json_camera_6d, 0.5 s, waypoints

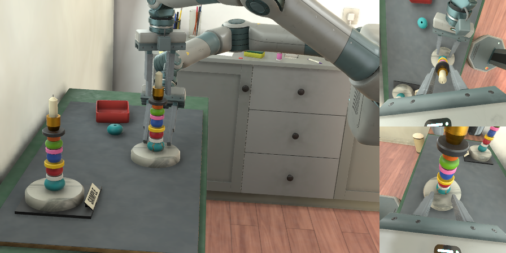R -93 37 1825, -11 90 -42, -99 -9 6, 57. L -86 -98 1735, -6 93 35, 95 -6 31, 43. Camera 743, 6 -93 -36
{"right": {"position": [-0.093, 0.037, 1.825], "rotation": [-0.020, -0.426, -0.905, -0.994, -0.088, 0.063], "gripper": 0.057}, "left": {"position": [-0.086, -0.098, 1.735], "rotation": [-0.311, -0.354, 0.882, 0.948, -0.057, 0.312], "gripper": 0.043}}

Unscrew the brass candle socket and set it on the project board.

{"right": {"position": [-0.093, 0.045, 1.828], "rotation": [-0.022, -0.413, -0.910, -0.994, -0.085, 0.062], "gripper": 0.057}, "left": {"position": [-0.086, -0.097, 1.734], "rotation": [0.473, -0.286, 0.834, 0.879, 0.219, -0.424], "gripper": 0.043}}
